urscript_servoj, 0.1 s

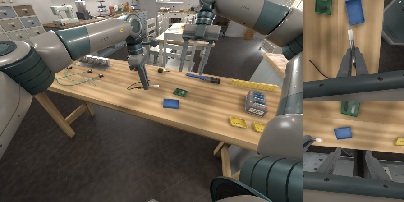R joints 123 63 -102 95 -49 108 -91, 484 -382 181, -27 29 -92, -75 -66 1, 71. L joints 103 -10 -88 60 -69 89 -54, 590 -218 84, -12 -17 -98, -82 58 0, 10. Torso joints 547. Camera 132 -38 419, 68 -31 -66, -42 -91 0
servoj([2.1547, 1.0920, -1.7856, 1.6623, -0.8569, 1.8859, -1.5875]) # right
rq_move(114) # right
servoj([1.7987, -0.1729, -1.5356, 1.0458, -1.2029, 1.5502, -0.9443]) # left
rq_move(234) # left
set_torso([0.547])

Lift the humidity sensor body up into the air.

servoj([2.1458, 1.1035, -1.7967, 1.6340, -0.7940, 1.8121, -1.4437]) # right
rq_move(126) # right
servoj([1.7866, -0.1436, -1.5104, 1.0622, -1.1810, 1.5286, -0.9176]) # left
rq_move(255) # left
